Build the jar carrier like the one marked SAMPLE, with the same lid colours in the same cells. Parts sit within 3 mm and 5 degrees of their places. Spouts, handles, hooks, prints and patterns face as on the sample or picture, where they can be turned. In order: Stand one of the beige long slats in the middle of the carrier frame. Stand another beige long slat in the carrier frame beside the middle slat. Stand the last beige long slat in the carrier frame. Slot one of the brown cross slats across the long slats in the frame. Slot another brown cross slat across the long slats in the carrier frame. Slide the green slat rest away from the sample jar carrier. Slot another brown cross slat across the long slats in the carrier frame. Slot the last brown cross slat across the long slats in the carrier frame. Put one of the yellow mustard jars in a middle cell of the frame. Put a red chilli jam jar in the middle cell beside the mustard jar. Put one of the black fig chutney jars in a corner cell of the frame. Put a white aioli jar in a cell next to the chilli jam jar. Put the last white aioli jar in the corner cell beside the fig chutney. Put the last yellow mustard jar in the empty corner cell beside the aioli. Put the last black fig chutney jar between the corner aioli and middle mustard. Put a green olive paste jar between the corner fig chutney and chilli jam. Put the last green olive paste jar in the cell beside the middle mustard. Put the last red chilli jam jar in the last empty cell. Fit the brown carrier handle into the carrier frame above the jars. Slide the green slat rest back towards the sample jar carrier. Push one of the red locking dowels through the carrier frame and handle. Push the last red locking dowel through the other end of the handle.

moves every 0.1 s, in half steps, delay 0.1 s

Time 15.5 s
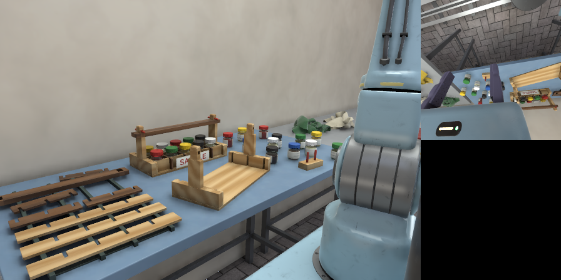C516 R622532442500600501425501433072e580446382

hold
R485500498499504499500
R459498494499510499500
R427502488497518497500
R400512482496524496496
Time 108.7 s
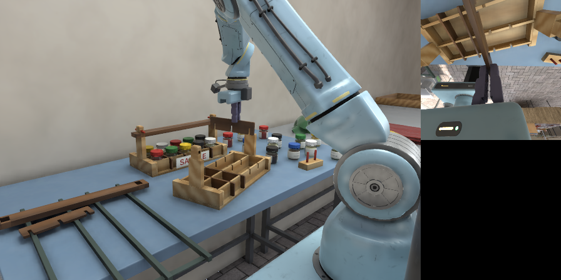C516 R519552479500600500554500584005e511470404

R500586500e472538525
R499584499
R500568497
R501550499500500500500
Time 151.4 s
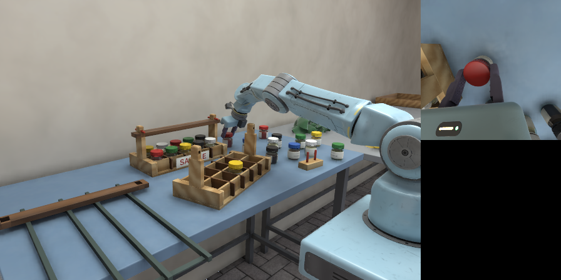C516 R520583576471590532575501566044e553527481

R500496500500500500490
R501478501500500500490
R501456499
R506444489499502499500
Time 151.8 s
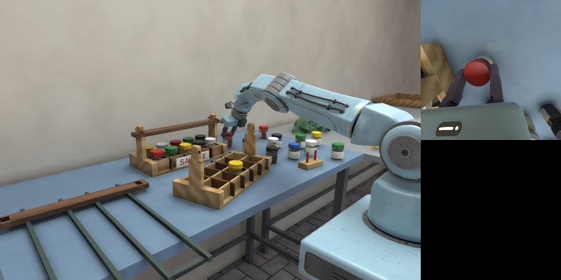C516 R521580576471590532575501566044e554524480

R508442474497508500500
R511448447490522501500
R508454423483536502500
R502462409479548500500
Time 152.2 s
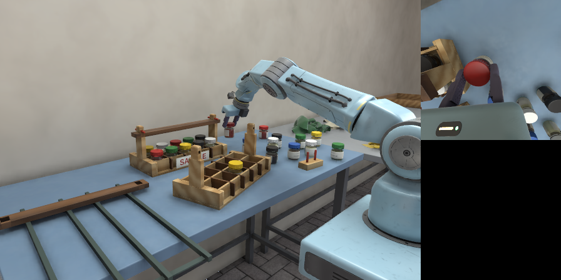C516 R523569567474592531582504556044e546508470

R498468408477556499500
R492476410477560499500
R487480412479562498500
R485482411482562495500
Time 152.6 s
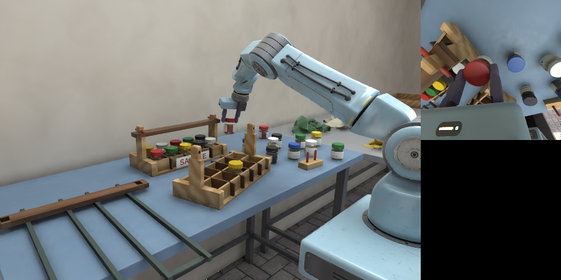C516 R522562548486596523598511516044e536497455

R484486414485562495500
R484488417486562494500
R482490417488562492500
R480492418489564491500
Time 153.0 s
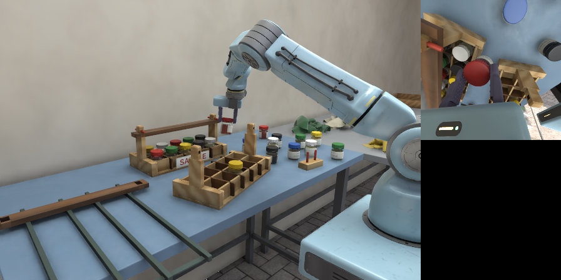C516 R519559529499599515595506469044e528493441

R479494420492564491500
R479496420493562490500
R480496421495560488500
R478498422498562486500
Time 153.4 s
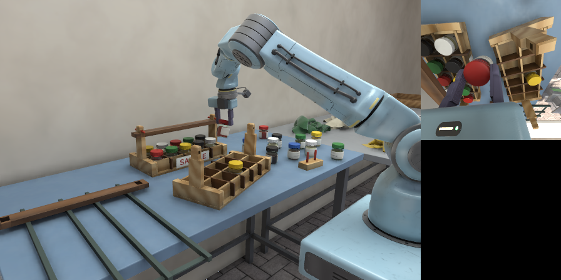C516 R515558513510599508574498433044e523492431

R478500422499562484500
R478504422501562483500
R478506422504562483500
R477510424505560482500
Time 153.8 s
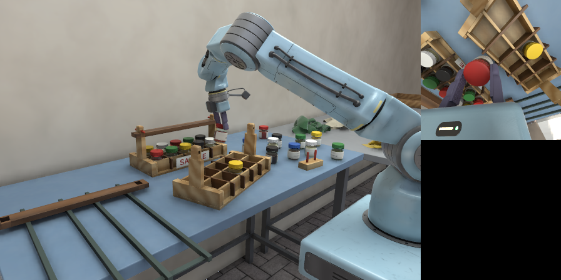C516 R510559496523597499535491407044e518493419

R475514425507560481500
R477520429507558481500
R479526435508550482500
R484532452508538485500
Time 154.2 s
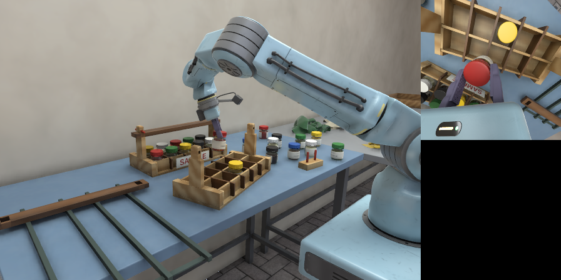C516 R505562478535593490485495401044e513498407

R490534471505524490500
R496524487502512496500
R499510496
hold
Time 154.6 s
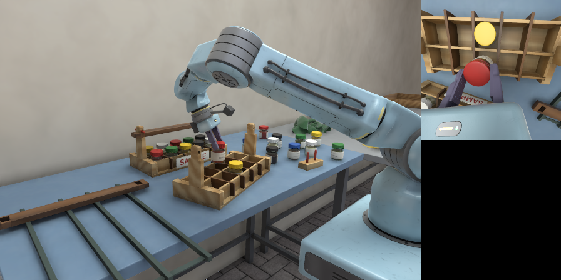C516 R503568472539591487469499405044e511501405

hold
R501512499
R501528499
R500540497501500499500
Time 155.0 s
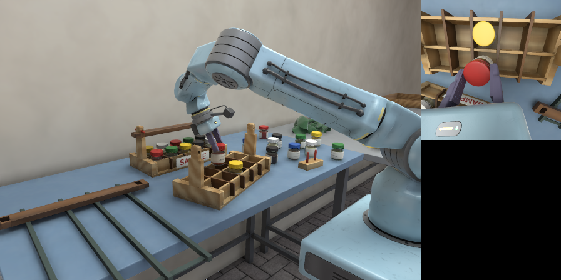C516 R503570472539591487469499405044e510502405

R500544500
R500536500
R500528500
R500520500
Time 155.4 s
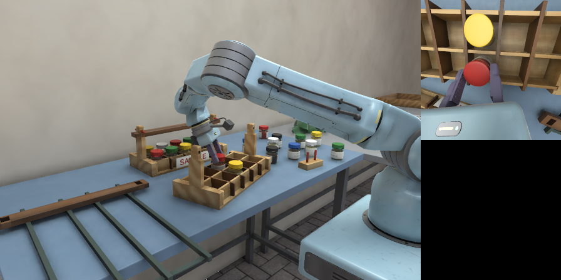C516 R503580472540591487469500405044e508508405

R500514500
R500508500
hold
hold
